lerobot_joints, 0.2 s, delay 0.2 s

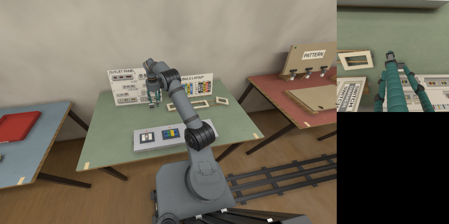R joints 6 -26 56 52 -27 91 130, 651 145 104, -9 -3 -100, -68 74 4, 68. Torso joints 753. Base. Camera 15 155 761, 62 -11 -78, -17 -99 0
{"j1.pos": 5.8, "j2.pos": -26.0, "j3.pos": 56.3, "j4.pos": 52.4, "j5.pos": -26.7, "j6.pos": 91.2, "j7.pos": 130.3, "grip.pos": 53, "t1.pos": 752.7, "forward.pos": 0.0, "left.pos": 0.0, "turn_left.pos": 0.0}

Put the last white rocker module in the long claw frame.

{"j1.pos": -3.7, "j2.pos": -16.6, "j3.pos": 67.1, "j4.pos": 35.7, "j5.pos": -27.8, "j6.pos": 92.6, "j7.pos": 141.0, "grip.pos": 53, "t1.pos": 752.7, "forward.pos": 0.0, "left.pos": -0.2, "turn_left.pos": 0.0}
